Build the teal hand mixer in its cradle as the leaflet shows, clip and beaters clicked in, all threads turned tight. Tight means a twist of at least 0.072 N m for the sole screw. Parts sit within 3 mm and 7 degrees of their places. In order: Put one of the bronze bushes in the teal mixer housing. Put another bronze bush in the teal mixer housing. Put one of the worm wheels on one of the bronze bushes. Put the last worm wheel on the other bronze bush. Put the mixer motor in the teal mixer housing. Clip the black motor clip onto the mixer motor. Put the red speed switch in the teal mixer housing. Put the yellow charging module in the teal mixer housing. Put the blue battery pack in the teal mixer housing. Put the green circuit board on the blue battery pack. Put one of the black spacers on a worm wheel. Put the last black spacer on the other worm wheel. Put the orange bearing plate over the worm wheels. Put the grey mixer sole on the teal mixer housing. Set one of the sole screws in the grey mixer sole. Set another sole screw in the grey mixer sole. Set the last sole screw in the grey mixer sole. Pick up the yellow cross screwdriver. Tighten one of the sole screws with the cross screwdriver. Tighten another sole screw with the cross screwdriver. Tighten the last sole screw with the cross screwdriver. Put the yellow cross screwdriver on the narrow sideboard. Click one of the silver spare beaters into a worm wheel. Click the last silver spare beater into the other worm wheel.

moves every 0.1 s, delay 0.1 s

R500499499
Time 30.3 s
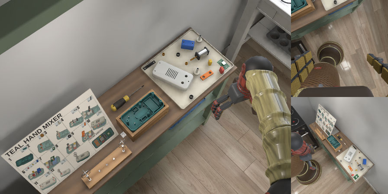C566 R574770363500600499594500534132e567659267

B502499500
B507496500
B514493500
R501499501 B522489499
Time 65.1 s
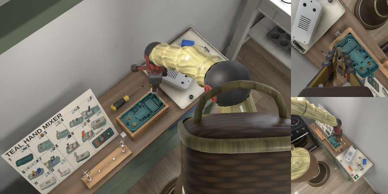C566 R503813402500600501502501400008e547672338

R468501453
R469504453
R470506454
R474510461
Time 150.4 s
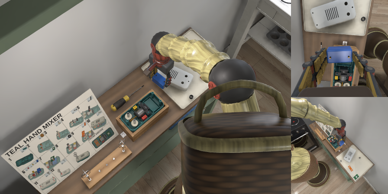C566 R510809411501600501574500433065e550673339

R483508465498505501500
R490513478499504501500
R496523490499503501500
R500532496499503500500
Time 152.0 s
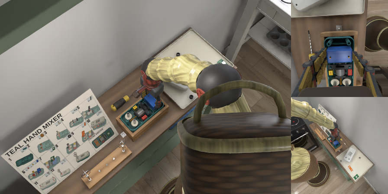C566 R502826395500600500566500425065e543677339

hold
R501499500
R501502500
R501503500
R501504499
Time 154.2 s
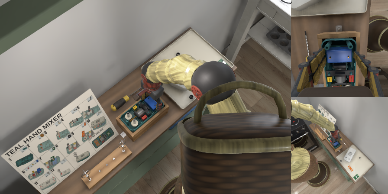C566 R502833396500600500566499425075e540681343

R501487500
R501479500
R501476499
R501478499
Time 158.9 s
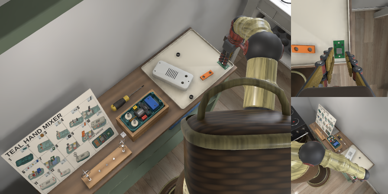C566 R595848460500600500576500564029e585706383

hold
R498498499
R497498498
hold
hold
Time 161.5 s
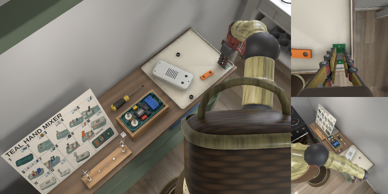C566 R594856461500600500576500565015e585712387

R500488498
R498478498500500500495
R492464494
R485456489
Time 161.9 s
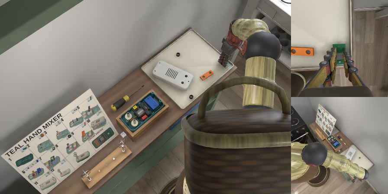C566 R594850460499600500576500565015e584709385

R475454482
R466459476
R461466473
R458471472
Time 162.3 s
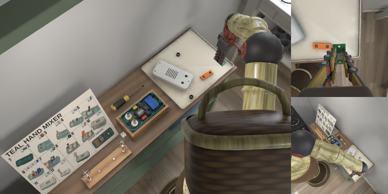C566 R583833453500600501576500565015e579695375

R456476470
R454478469
R453482468
R453484467
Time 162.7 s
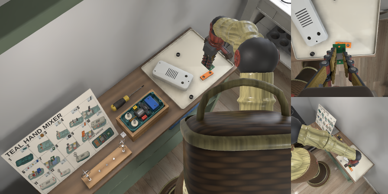C566 R566824440500600501576499565015e570685363

R453487467
R452488467499499501500
R452490467
R452492467
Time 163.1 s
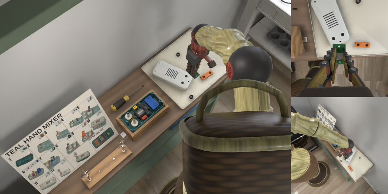C566 R547819427501600500575499566015e563678352

R452494467
R452495467
R453496467
R453498467
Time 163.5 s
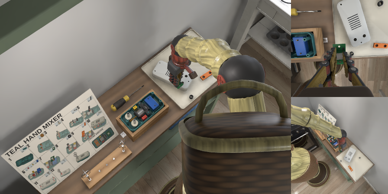C566 R527817413501600500575499566015e556675343

R453501467
R454503468
R461507472
R470510478
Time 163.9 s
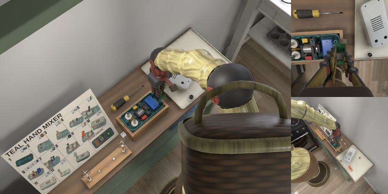C566 R508818400501600500575499566015e548674337

R484514488
R494514495500499501500
R500509499
hold
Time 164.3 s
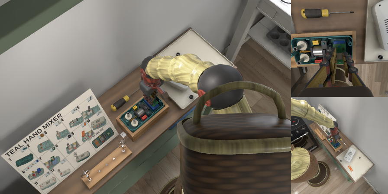C566 R502824396501600500575500566015e544676338

hold
hold
R501499499
hold
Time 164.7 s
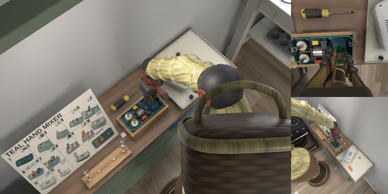C566 R502824396500600500575500566015e543676338

R503500500
hold
R503499499
hold
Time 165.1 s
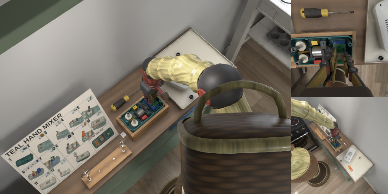C566 R502824396500600500575500566015e543676339

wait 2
R501500499
R501502499
R501504499
R501504500
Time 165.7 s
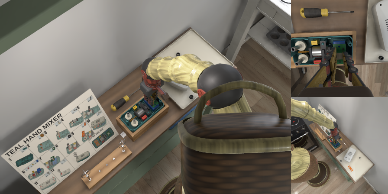C566 R502825396501600500575500566015e543677339

R501503500
R501503500
R501503499
R501503499
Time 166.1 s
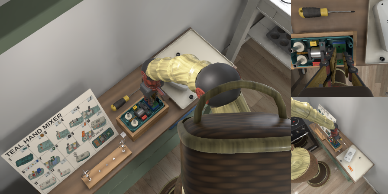C566 R502827396501600500575500566015e542678340

R501503499
R502503499
hold
hold
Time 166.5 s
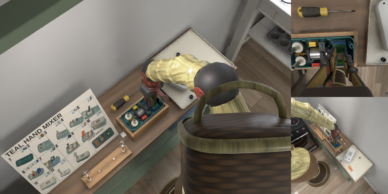C566 R502829396500600500575500566015e542678341

R501498499
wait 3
R502498500500500500510
R502499500500500500508
hold
R501498499
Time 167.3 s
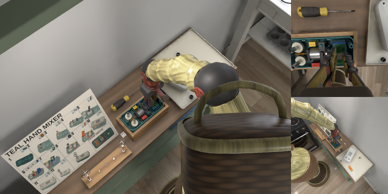C566 R502829396501600500575500566015e542679341

hold
hold
R501496499
R501488499
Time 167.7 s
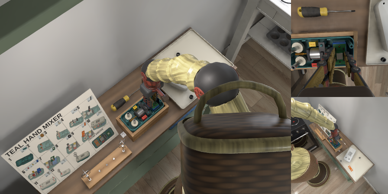C566 R502829396501600500575500566023e542678341

R502480501500500501500
R504477504
R508480512500501500500
R514486526500502500500
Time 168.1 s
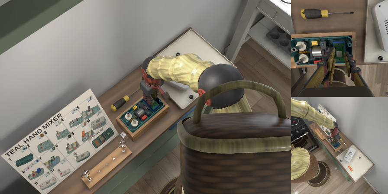C566 R503823396500600500575500566023e544676338

R519491540500504500500
R524496548500506500500
R525498551500507500500
R526500551500508500500
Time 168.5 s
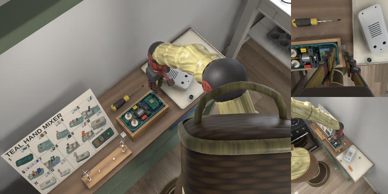C566 R508819408500600500577500563023e547677345

R525502551501508499500
R525505550501509499500
R525506551501509500500
R525508551501509500500
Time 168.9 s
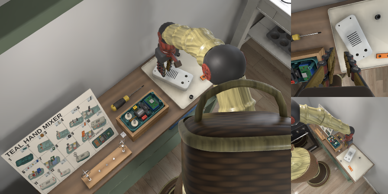C566 R518821433500600499585501553023e549683358

R525511550501509499500
R524514549501509499500
R524518548502508500500
R523522546502508500500
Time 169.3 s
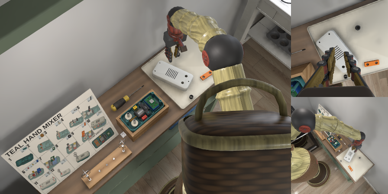C566 R528826454500600498591501541023e551694373

R520528541501507500500
R516535532501506500500
R511537522502504500500
R505530511
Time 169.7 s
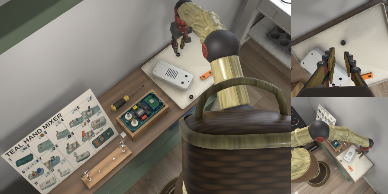C566 R535837472500600498595501532023e554709386

R501518502
R499507498
hold
hold
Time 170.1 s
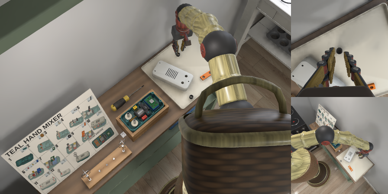C566 R537847475500600500595500530023e554715390

hold
hold
hold
R500498498
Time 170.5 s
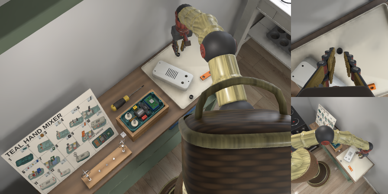C566 R537847475500600500595500531023e554715390

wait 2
R500498499
hold
R500498499500500500509
R500501499
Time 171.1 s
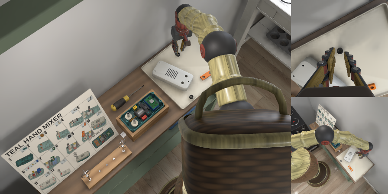C566 R536847475500600500595500531023e554715390

R501505499
R501509499
R501510499500501500500
R501511499
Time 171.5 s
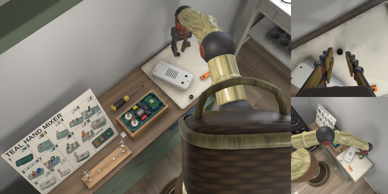C566 R537850475500600500595500530032e554717391

R500512498500500500500
R500512498
R499510499
R500506499
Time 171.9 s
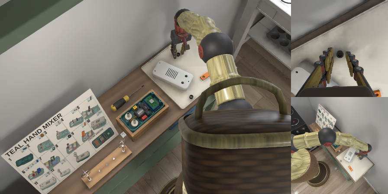C566 R536855474500600500595500530032e554720392

hold
hold
hold
hold
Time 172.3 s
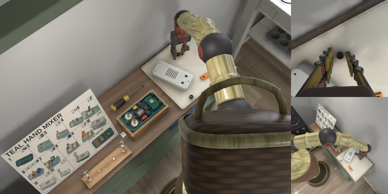C566 R536857474500600500595500530032e553721393

R501498499500500500482
hold
hold
hold
hold
